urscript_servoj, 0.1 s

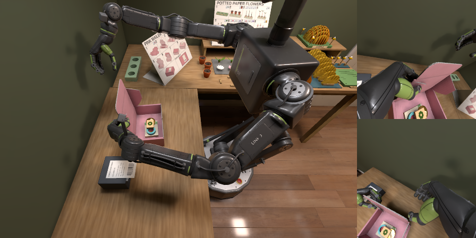R joints 93 14 -58 36 80 -79 26, 685 -106 1100, -22 46 -86, 98 8 -21, 44, tips 15 17 124, 21 76 125, 3 76 125, -13 77 122, -27 79 110. L joints 61 30 -54 61 110 -51 25, 630 72 964, -24 -88 -40, -96 18 20, 2, tips 14 -39 123, 21 -56 125, 4 -57 125, -12 -58 121, -28 -54 109. Torso joints 406. Base. Camera 476 556 1533, -11 -63 -77, -99 14 2
servoj([1.6207, 0.2506, -1.0116, 0.6247, 1.3935, -1.3710, 0.4597]) # right
rq_move(138) # right
set_thumb([0.015, 0.017, 0.124]) # right
set_index([0.021, 0.076, 0.125]) # right
set_middle([0.003, 0.076, 0.125]) # right
set_ring([-0.013, 0.077, 0.122]) # right
set_little([-0.027, 0.079, 0.110]) # right
servoj([1.0723, 0.5267, -0.9512, 1.0705, 1.9278, -0.8889, 0.4303]) # left
rq_move(248) # left
set_thumb([0.014, -0.039, 0.123]) # left
set_index([0.021, -0.056, 0.125]) # left
set_middle([0.004, -0.057, 0.125]) # left
set_ring([-0.012, -0.058, 0.121]) # left
set_little([-0.028, -0.054, 0.109]) # left
set_torso([0.406])
set_base([0.000, 0.000, 0.0000])

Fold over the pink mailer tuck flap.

servoj([1.7172, 0.0459, -1.1630, 0.5045, 1.2413, -1.2974, 0.5327]) # right
set_middle([0.004, 0.075, 0.125]) # right
set_ring([-0.013, 0.077, 0.121]) # right
servoj([1.0723, 0.5265, -0.9522, 1.0707, 1.9272, -0.8898, 0.4326]) # left
rq_move(254) # left
set_thumb([0.016, -0.067, 0.109]) # left
set_index([0.020, -0.042, 0.119]) # left
set_middle([0.005, -0.046, 0.120]) # left
set_ring([-0.012, -0.056, 0.120]) # left
set_base([0.000, 0.000, -0.0001])
